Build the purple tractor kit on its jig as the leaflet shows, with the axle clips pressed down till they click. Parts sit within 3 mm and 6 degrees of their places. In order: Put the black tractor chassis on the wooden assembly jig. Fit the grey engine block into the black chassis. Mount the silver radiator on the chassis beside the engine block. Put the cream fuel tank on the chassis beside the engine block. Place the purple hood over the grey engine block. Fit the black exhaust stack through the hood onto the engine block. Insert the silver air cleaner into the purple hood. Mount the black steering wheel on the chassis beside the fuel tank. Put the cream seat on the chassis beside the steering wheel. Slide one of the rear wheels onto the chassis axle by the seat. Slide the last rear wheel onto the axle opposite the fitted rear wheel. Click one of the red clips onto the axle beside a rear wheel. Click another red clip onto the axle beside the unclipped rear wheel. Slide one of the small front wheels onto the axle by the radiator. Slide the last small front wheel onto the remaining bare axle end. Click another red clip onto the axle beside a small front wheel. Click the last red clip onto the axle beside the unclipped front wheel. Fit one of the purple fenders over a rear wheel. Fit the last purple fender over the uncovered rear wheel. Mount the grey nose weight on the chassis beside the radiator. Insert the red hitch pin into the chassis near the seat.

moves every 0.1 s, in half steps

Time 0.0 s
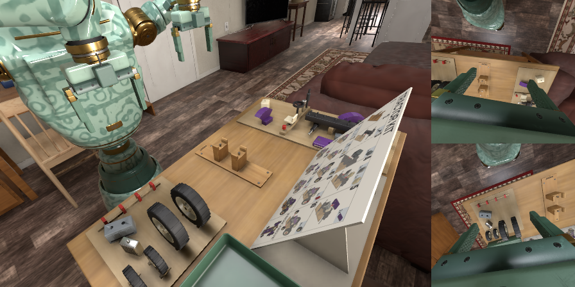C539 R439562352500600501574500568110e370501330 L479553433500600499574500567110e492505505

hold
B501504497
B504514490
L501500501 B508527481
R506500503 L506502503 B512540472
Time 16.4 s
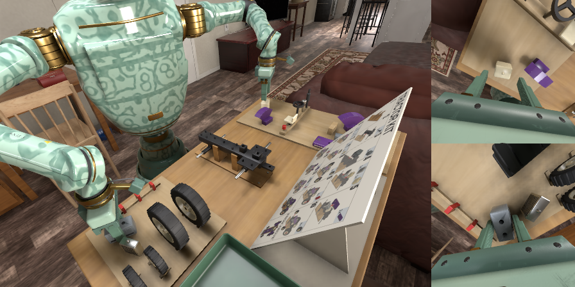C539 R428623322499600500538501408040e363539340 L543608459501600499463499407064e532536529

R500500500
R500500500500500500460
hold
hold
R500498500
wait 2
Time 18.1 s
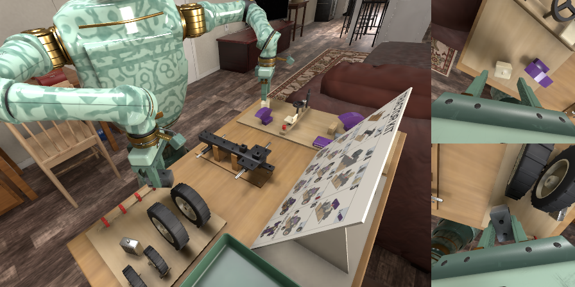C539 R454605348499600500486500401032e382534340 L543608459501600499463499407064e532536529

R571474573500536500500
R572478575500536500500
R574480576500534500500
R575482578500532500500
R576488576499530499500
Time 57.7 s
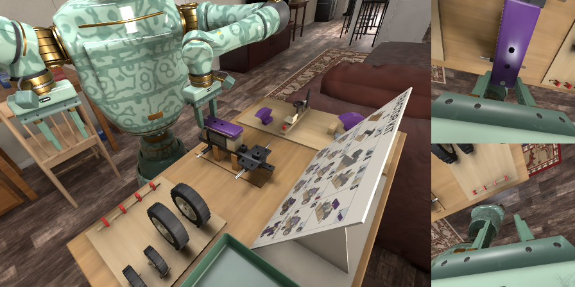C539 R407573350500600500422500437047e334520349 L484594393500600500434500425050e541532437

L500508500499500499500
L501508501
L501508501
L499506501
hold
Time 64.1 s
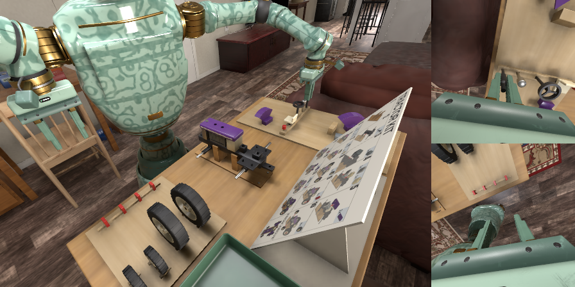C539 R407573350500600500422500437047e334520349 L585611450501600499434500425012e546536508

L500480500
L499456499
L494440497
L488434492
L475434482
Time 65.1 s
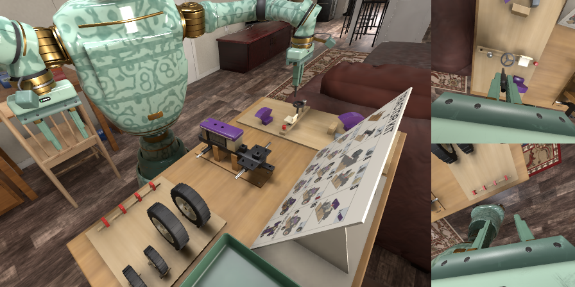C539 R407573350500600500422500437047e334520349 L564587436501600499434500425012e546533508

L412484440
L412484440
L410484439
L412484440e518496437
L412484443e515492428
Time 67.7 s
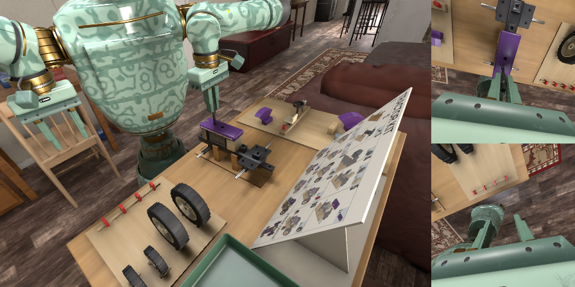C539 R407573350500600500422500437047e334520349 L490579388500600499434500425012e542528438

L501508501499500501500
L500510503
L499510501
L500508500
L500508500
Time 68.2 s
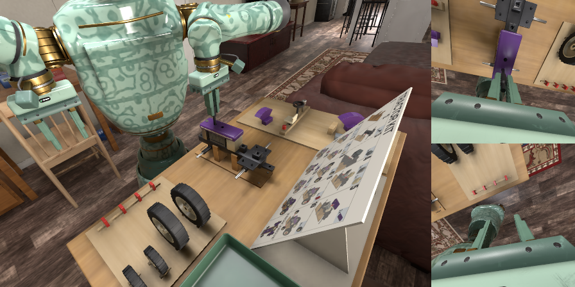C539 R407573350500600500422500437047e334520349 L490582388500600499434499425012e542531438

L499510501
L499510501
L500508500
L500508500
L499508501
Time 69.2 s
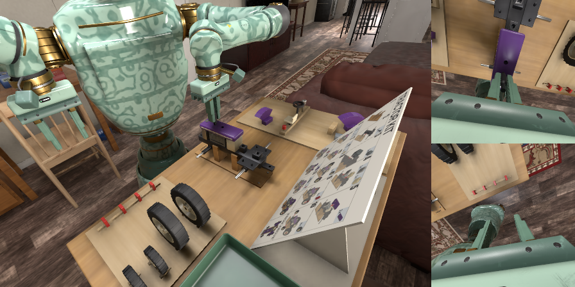C539 R407573350500600500422500437047e334520349 L490588388500600499434499425012e542534438

hold
hold
L500500500
hold
hold
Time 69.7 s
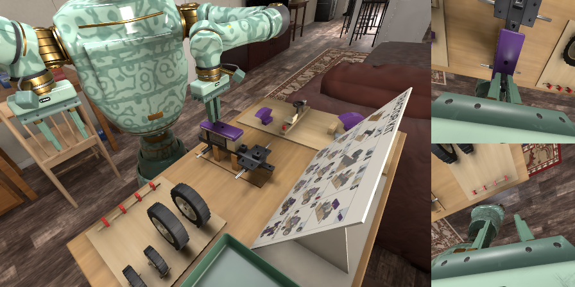C539 R407573350500600500422500437047e334520349 L490588388500600499434499425012e542534438

hold
hold
hold
L499500501500500500513
hold
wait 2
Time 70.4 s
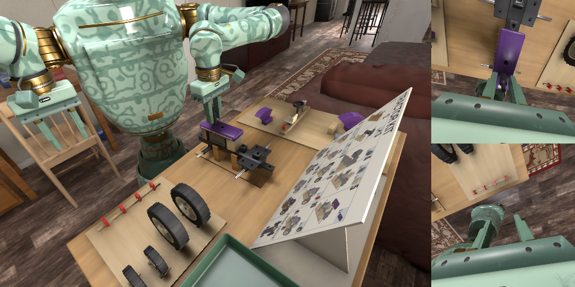C539 R407573350500600500422500437047e334520349 L490588388500600499434499425025e542534438

L500486500
L500464500
L506440503
L515422510
L536434524
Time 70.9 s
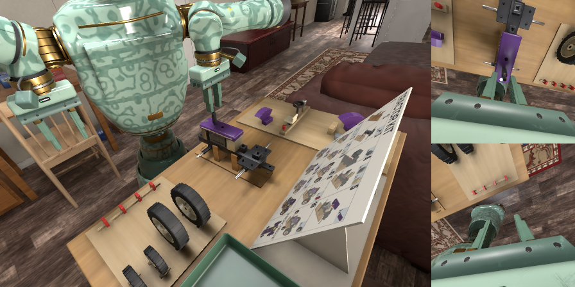C539 R407573350500600500422500437047e334520349 L491576389500600499434499425025e543526440

L562470540
L579502552
L584522555
L584532555501500499503
L583532554
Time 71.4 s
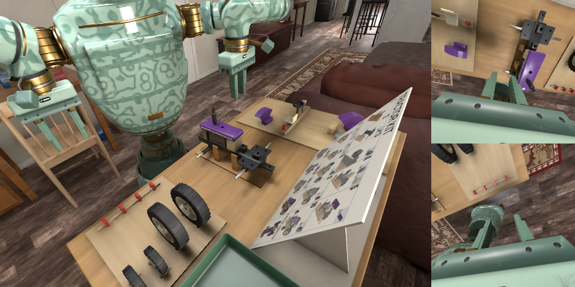C539 R407573350500600500422501437047e334520349 L512576401500600499434499425028e551529463

L583532554
L583532554
L583532554
L582530552
L583530554
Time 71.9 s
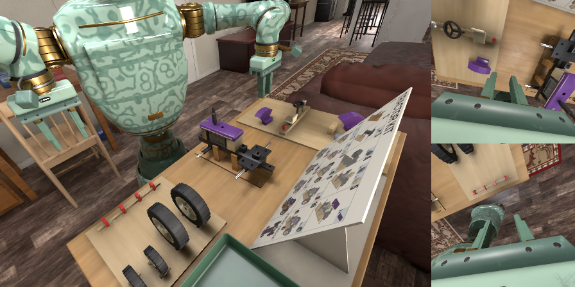C539 R407573350500600500422501437047e334520349 L535585416500600499434499425028e552535487

L583532554
L583532554501500499503
L582530552
L582530552
L583532554
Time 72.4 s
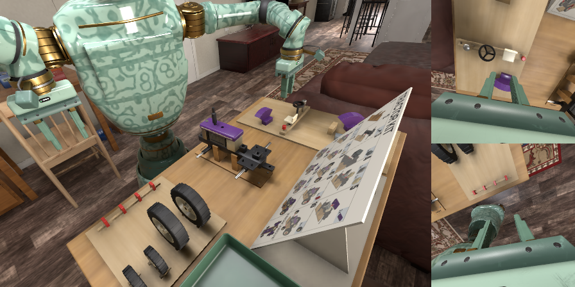C539 R407573350500600500422500437047e334520349 L558594430500600500434500425031e548536502

L582530552
L577528551
L565524543
L548518531
L530512518
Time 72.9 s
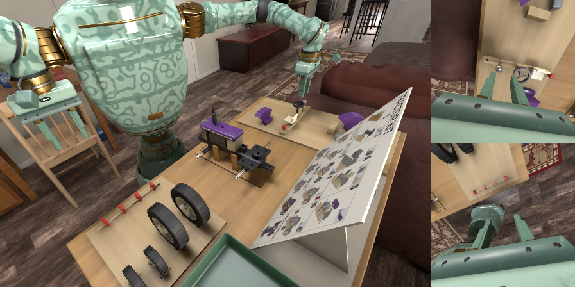C539 R407573350500600500422500437047e334520349 L576601441500600500434500425031e546535507

L512504508
hold
hold
hold
hold
L499514499
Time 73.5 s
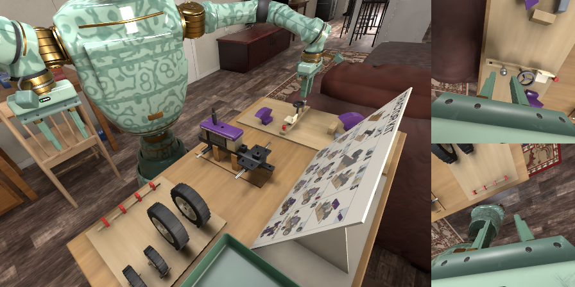C539 R407573350500600500422500437047e334520349 L578602443500600499434500425031e546535507

L499530499
L500536500
L500536500500500500495
L499528501
L499520501
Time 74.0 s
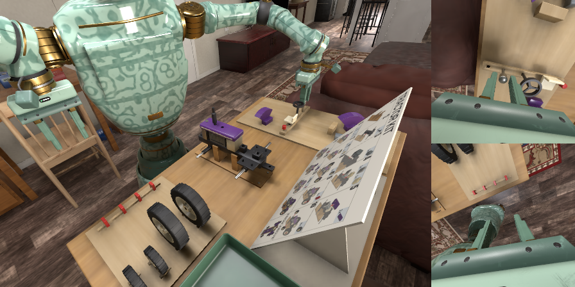C539 R407573350500600500422500437047e334520349 L578611443500600500434500425026e547537505

hold
L500502500
hold
L500498500500500500474
hold
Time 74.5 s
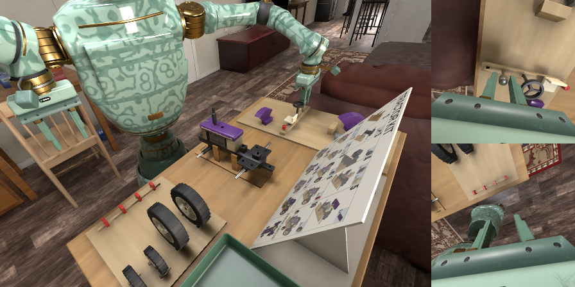C539 R407573350500600500422500437047e334520349 L578612443500600500434500425025e547537505

hold
hold
L499500501
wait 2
L500476500
L500452500
L494438497
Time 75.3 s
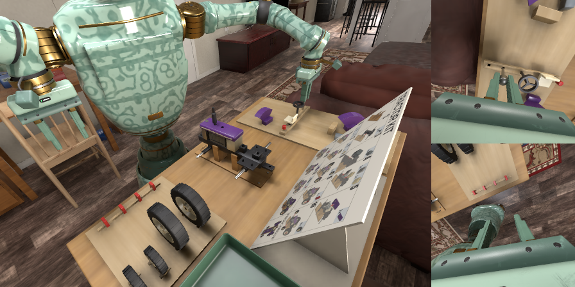C539 R407573350500600500422500437047e334520349 L578606443501600499434500425016e547536506

L490432493
L479430487
L467432476
L449442463
L434454452
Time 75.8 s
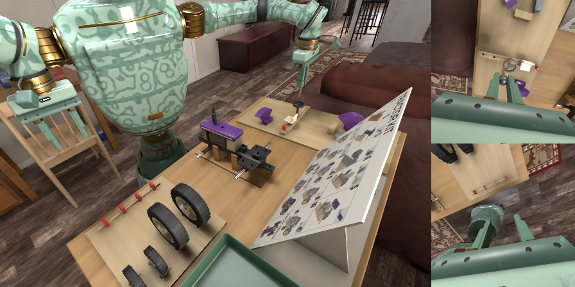C539 R407573350500600500422500437047e334520349 L571590437501600499434500425016e547534506

L423468443
L415480437e517498454
L410486436
L412486437499500501500
L410488436
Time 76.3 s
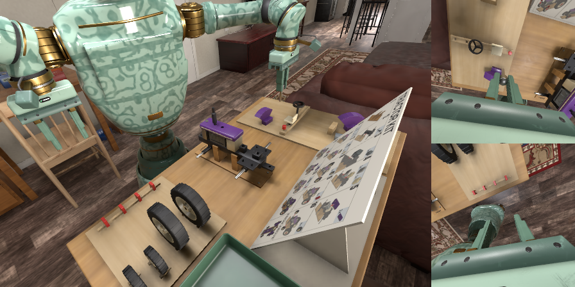C539 R407573350500600500422500437047e334520349 L546583419501600500434500425016e551535493

L410486436
L410486436
L412486437
L412486437
L412488437
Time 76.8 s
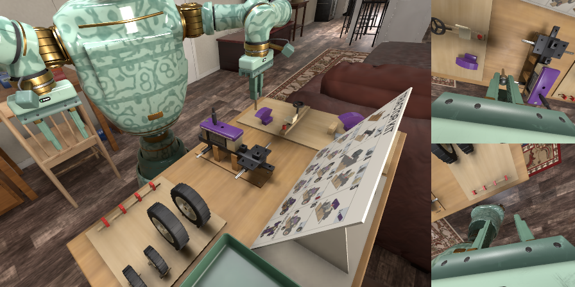C539 R407573350500600500422500437047e334520349 L521580402500600500434500425016e552534470

L412488437
L412486437
L416486439
L423488443
L441500457
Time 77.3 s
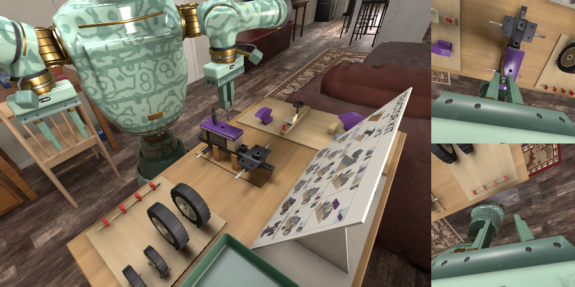C539 R407573350500600500422500437047e334520349 L500577387500600500434500425016e545529443

L463510475
L485510490
L496504498
hold
hold
hold
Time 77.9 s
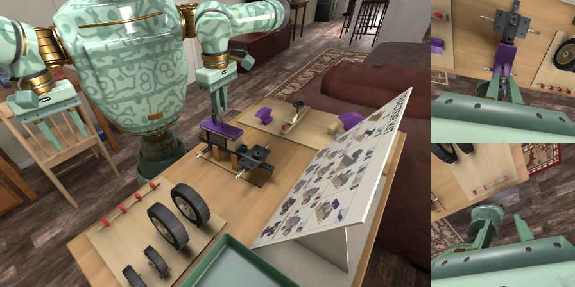C539 R407573350500600500422500437047e334520349 L495579383500600499434499425016e542530438

L501504501
L501508501499498501500
L500508503
L499508501
L500508500
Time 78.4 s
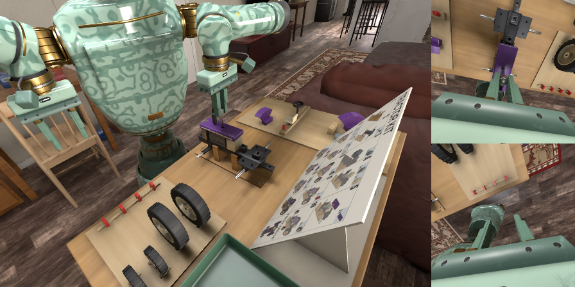C539 R407573350500600500422500437047e334520349 L495581383499600499435499424016e542532439

L500510500
L500510503
L500510503
L499508501
L500508500
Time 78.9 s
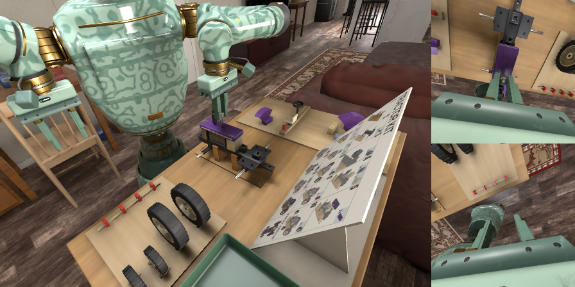C539 R407573350500600500422500437047e334520349 L495583383499600499435499424016e543534439

L500510500
L499510501
L499508501
L500508500
L500510500
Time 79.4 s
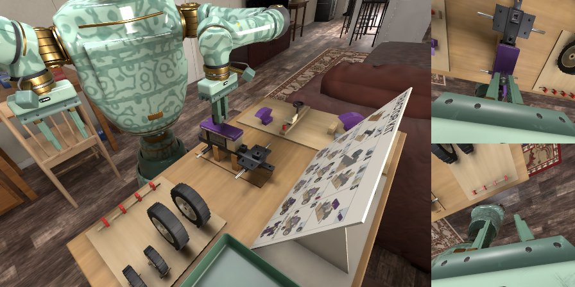C539 R407573350500600500422500437047e334520349 L495586383499600499435499424016e542536439

L499510501
L500508503
L500508503
L499510501
L500510500
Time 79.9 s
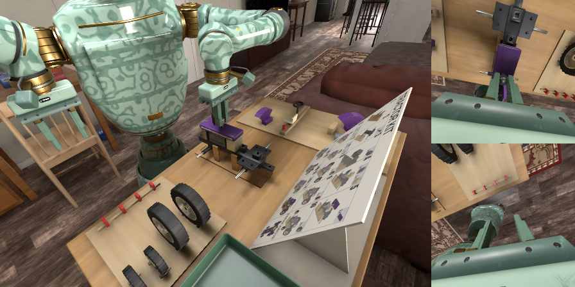C539 R407573350500600500422500437047e334520349 L495589383499600499435499424016e543538439

hold
hold
L500500500
hold
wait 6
L500500500500500500513
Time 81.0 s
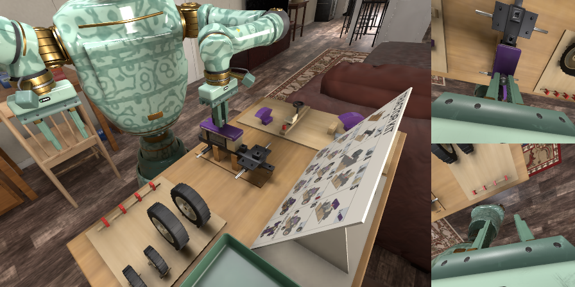C539 R407573350500600500422500437047e334520349 L495589383499600499435499424016e542538439

hold
hold
L499498501
L499494501
L500476503
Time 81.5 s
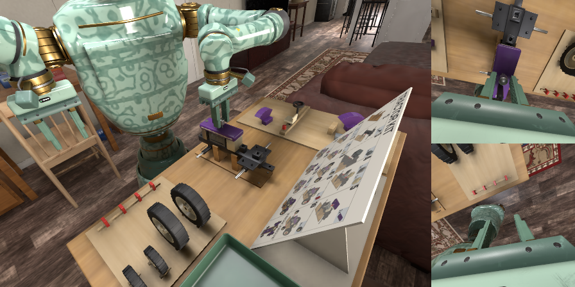C539 R407573350500600500422500437047e334520349 L495589383499600499435499424029e542538439

L505456506
L523446516500500500503
L546452531500500500507
L566482545
L580510554500500500504
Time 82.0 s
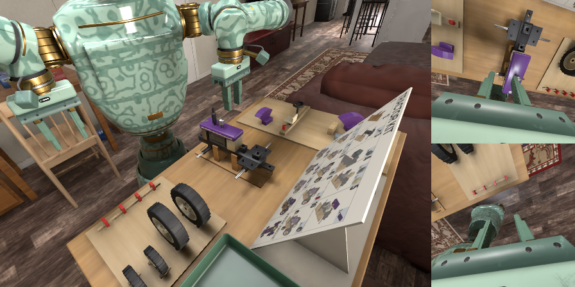C539 R407573350500600500422501437047e334520349 L507579391499600498435498424040e547531449

L584524558
L584526558501502499505
L584526558
L583526557501500499504
L583524557
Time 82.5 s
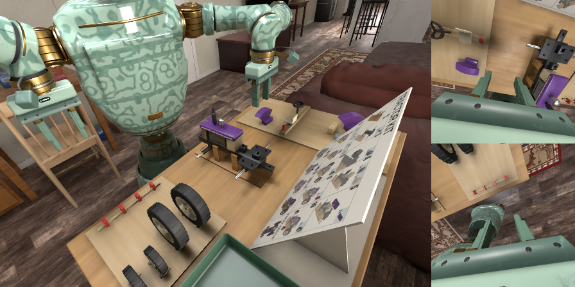C539 R407573350500600500422501437047e334520349 L530587406499600499434499425049e552537473

L584524558501500499504
L584526558
L583526557500500500505
L583524557
L584524558500500497504
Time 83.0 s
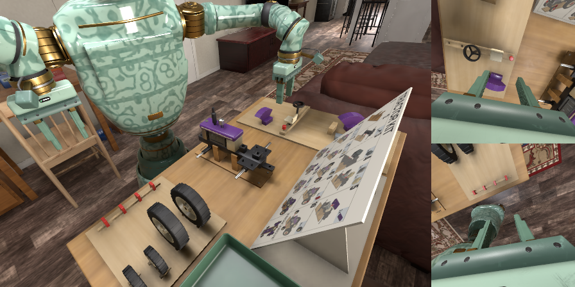C539 R407573350500600500422500437047e334520349 L553594422499600499434499425062e551538493

L581524555
L573522549
L557516540
L540510528
L519504515
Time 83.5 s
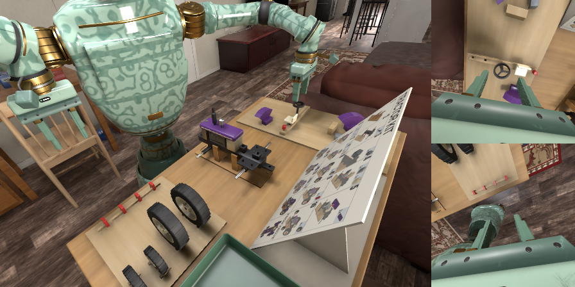C539 R407573350500600500422500437047e334520349 L569598432500600499434499425062e548537502

hold
L500500500
hold
L500504500
L497516500
L497530500501498501497
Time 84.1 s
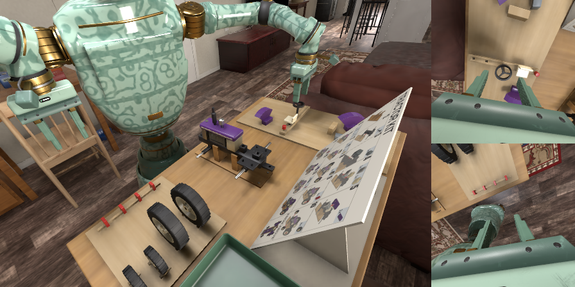C539 R407573350500600500422500437047e334520349 L569600432501600499434500425062e548537502

L499538499
L500538500
L499528501500500500491
L499514501
L500506500
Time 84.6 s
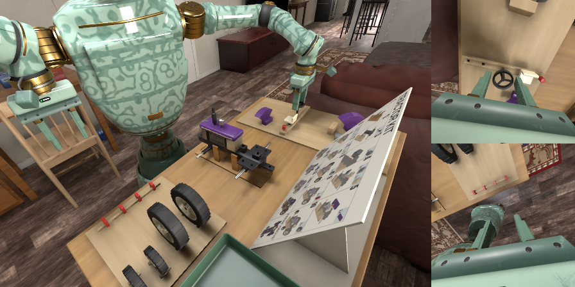C539 R407573350500600500422500437047e334520349 L569608432500600500435500424050e549539500

hold
hold
L499498501499500499460
L499498501499500499460
L500498500500500500490
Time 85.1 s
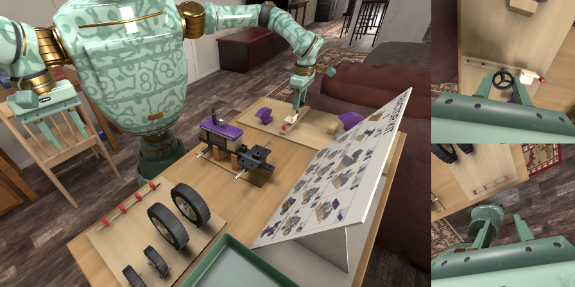C539 R407573350500600500422500437047e334520349 L569609432500600500435500424041e549539500

L500498500500500500490
L500500500500500500490
hold
hold
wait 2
L499476501
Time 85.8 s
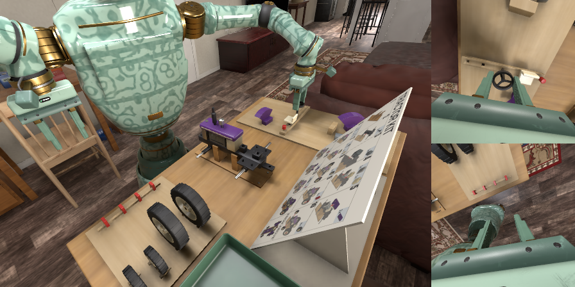C539 R407573350500600500422500437047e334520349 L569608432500600500435500424041e549539500

L497452497
L490438490
L482432481
L467440462
L453454443
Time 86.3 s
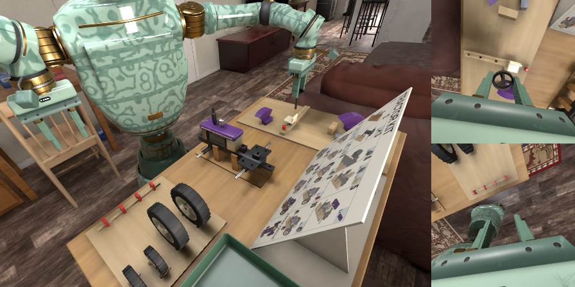C539 R407573350500600500422500437047e334520349 L565593428500600499435500424041e549537499

L440470430e515500440
L432482421
L428486420
L426488421
L429488421
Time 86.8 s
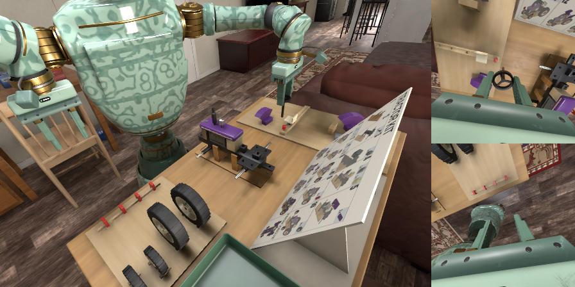C539 R407573350500600500422500437047e334520349 L545588405500600500435500424041e552538479

L428488420
L425488422
L424488424
L423488426
L422488428497502500500
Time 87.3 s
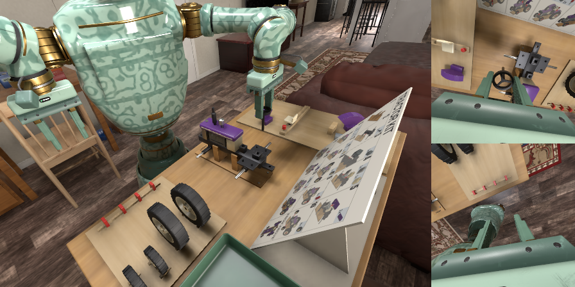C539 R407573350500600500422500437047e334520349 L524585384500600500435500424041e549537454

L422488431
L427490437
L446500454
L468512472
L486510488
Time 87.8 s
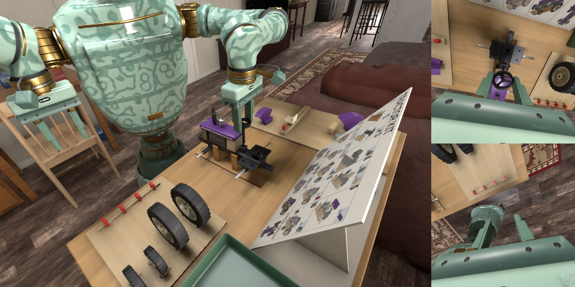C539 R407573350500600500422500437047e334520349 L510585371500600500434500425041e541536436

hold
hold
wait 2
L501500501
L501504501
L500508503503498500500
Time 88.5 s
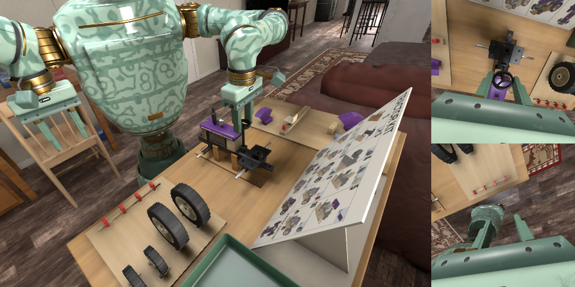C539 R407573350500600500422500437047e334520349 L510585371500600499434499425041e541537436

L499508501
L500508500
L500510500
L500510500
L499508501
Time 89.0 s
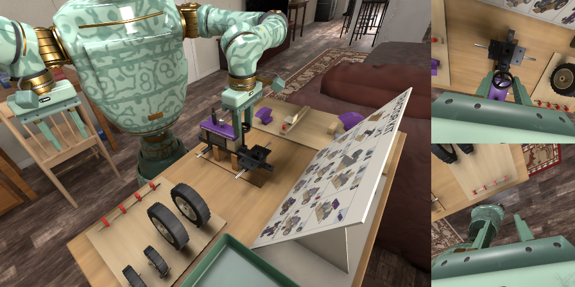C539 R407573350500600500422500437047e334520349 L510588371500600501435500424041e540539436

L499508501
L501508501
L501508501
L500508500
L499508501
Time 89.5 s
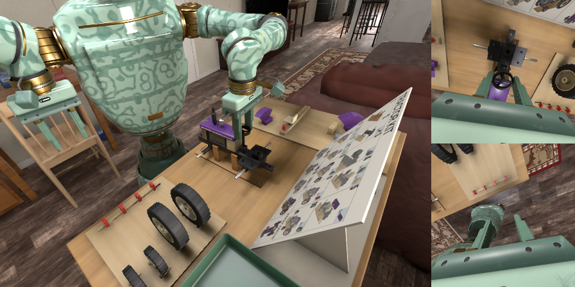C539 R407573350500600500422500437047e334520349 L510591371500600500435500424041e540540436

L499506501
hold
hold
hold
L500500500
hold
